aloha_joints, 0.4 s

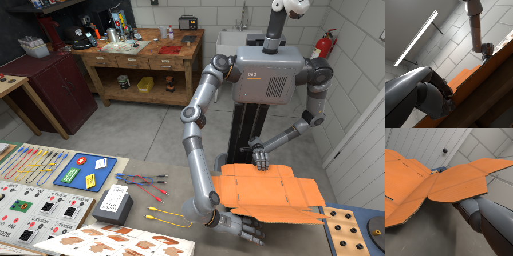R joints 62 32 -54 46 118 -66 -80, 671 -101 47, 1 24 -97, 7 97 24, 28, tips 57 103 74, 33 142 96, 6 153 101, -22 144 97. L joints -5 24 -71 79 -115 -89 123, 347 32 6, 96 12 -24, -25 7 -97, 0, tips 17 -39 123, 24 -53 124, 6 -52 124, -13 -49 120. Torso joints 723. Base. Camera 920 -190 831, -70 -15 -70, -16 99 -4
[-0.087, 0.424, -1.234, 1.384, -2.007, -1.558, 2.146, 0.00, 0.017, -0.039, 0.123, 0.024, -0.053, 0.124, 0.006, -0.052, 0.124, -0.013, -0.049, 0.120, 1.074, 0.562, -0.949, 0.796, 2.063, -1.151, -1.393, 0.29, 0.057, 0.103, 0.074, 0.033, 0.142, 0.096, 0.006, 0.153, 0.101, -0.022, 0.144, 0.097, 0.723, 0.000, 0.000, 0.000]

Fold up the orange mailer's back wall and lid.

[-0.045, 0.460, -1.262, 1.405, -2.011, -1.488, 2.189, 0.00, 0.022, -0.071, 0.106, 0.022, -0.035, 0.115, 0.006, -0.041, 0.119, -0.013, -0.044, 0.118, 1.010, 0.674, -0.941, 0.942, 2.065, -1.096, -1.334, 0.28, 0.058, 0.103, 0.074, 0.033, 0.142, 0.096, 0.006, 0.153, 0.101, -0.022, 0.144, 0.097, 0.723, 0.000, 0.000, 0.000]
